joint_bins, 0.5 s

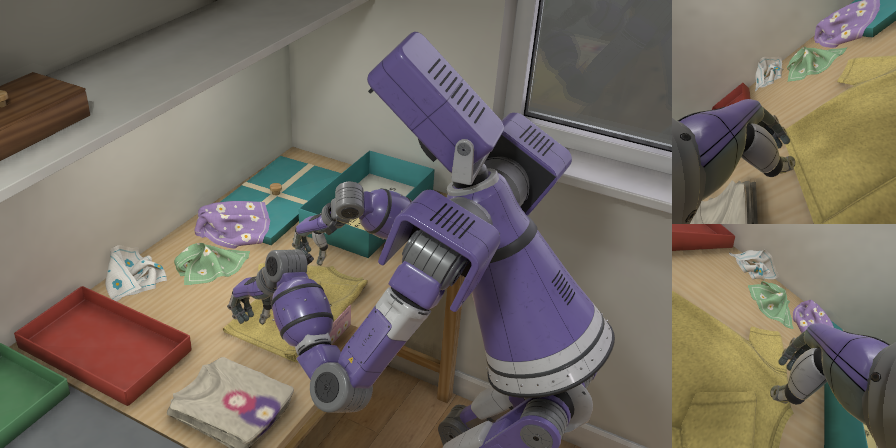R joints 53 16 -36 110 7 -92 38, 521 -73 70, 0 0 -100, 100 0 0, 35, tips 15 22 124, 21 72 125, 4 72 125, -12 72 121. L joints 43 31 -22 118 19 -86 32, 499 187 71, 0 0 -100, -100 0 0, 22, tips 16 -30 124, 21 -66 125, 4 -68 125, -12 -69 121. Torso joints 424. Base. Camera -424 1304 1281, 44 -70 -55, -85 -53 0

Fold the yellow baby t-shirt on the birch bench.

164 114 121 66 138 154 124 94 128 128 128 128 128 128 128 128 128 128 128 128 155 116 123 87 130 139 115 74 128 128 128 128 128 128 128 128 128 128 128 128 128 128 128 128
